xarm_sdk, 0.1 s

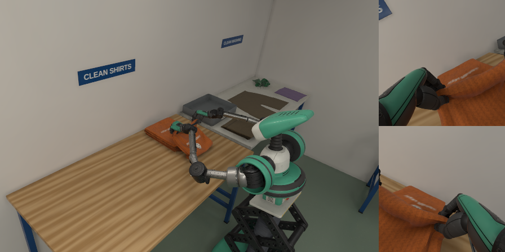R 766 -149 948, 38 29 -88, 91 6 41, 3, tips 16 31 125, 22 50 125, 5 49 126, -12 48 122, -27 88 110. L 756 49 945, 40 -23 -89, -91 -4 -40, 3, tips 15 -34 126, 22 -53 126, 2 -51 127, -13 -48 123, -28 -49 109. Base. Camera -312 1263 1964, 53 -67 -51, -74 -67 11
right.set_servo_cartesian([766.2, -148.7, 948.1, 155.0, -14.2, 100.3])
right.set_gripper_position(26)
right.move_thumb(16.1, 31.5, 125.2)
right.move_index(22.0, 49.5, 125.4)
right.move_middle(5.3, 49.3, 125.6)
right.move_ring(-12.2, 48.0, 121.7)
right.move_little(-27.5, 87.6, 109.7)
left.set_servo_cartesian([756.0, 49.5, 945.3, -155.6, -13.0, -93.5])
left.set_gripper_position(27)
left.move_thumb(15.3, -33.8, 126.0)
left.move_index(22.3, -52.6, 126.4)
left.move_middle(2.0, -51.1, 126.8)
left.move_ring(-13.1, -48.2, 122.6)
left.move_little(-27.9, -48.8, 109.3)
base.move(0.0, 0.0, 0.0)

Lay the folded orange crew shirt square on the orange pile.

right.set_servo_cartesian([765.9, -148.3, 949.1, 154.9, -14.2, 100.3])
right.set_gripper_position(0)
right.move_thumb(19.1, 66.9, 110.0)
right.move_index(18.5, 30.5, 116.4)
right.move_middle(5.0, 39.9, 120.7)
right.move_ring(-12.1, 47.9, 121.1)
right.move_little(-27.1, 88.9, 109.7)
left.set_servo_cartesian([755.6, 50.0, 945.8, -155.6, -13.1, -93.5])
left.set_gripper_position(0)
left.move_thumb(19.5, -72.4, 108.7)
left.move_index(18.9, -32.1, 116.6)
left.move_middle(5.0, -38.4, 120.0)
left.move_ring(-12.7, -46.7, 122.0)
base.move(26.0, 1.3, 0.1)
